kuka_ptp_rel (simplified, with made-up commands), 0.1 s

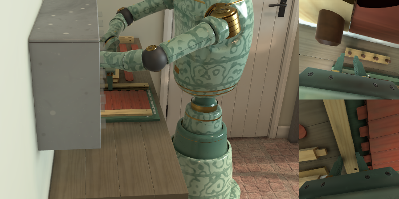R joints 65 32 -84 101 -149 103 45, 429 -127 27, -1 0 -100, 14 99 0, 39. L joints 77 17 -88 66 87 -80 67, 609 98 56, 26 -5 -96, -15 -99 1, 28. Torso joints 344. Base. Camera 777 1682 867, -26 -86 -44, -96 27 4

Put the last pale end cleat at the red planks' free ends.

R: PTP_REL {A1 0.02, A2 -0.47, A3 0.13, A4 -1.75, A5 0.44, A6 -0.62, A7 -0.93}
R: GRIP(28.0)
L: PTP_REL {A1 -0.02, A2 -0.20, A3 0.03, A4 -0.39, A5 0.05, A6 0.04, A7 -0.22}
